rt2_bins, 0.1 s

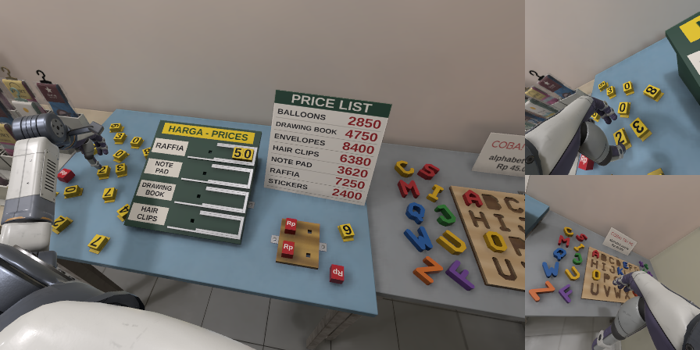R 470 -391 208, 0 0 -100, 98 -18 0, 96, tips 15 -12 123, 21 106 124, 4 106 125, -13 107 122, -28 104 102. L 417 713 75, 1 -1 -100, -81 -59 0, 45, tips 15 -17 124, 23 -77 125, 7 -77 125, -10 -40 66, -22 -40 59. Base. Head 25 49. Camera 121 33 638, 59 27 -76, 42 -91 0

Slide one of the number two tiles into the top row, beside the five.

0 128 128 128 128 128 128 0 128 128 128 128 128 128 128 128 128 128 128 128 128 128 128 127 131 123 128 128 128 135 128 128 128 128 128 128 128 128 128 128 128 128 128 128 128 128 128 128 128 128
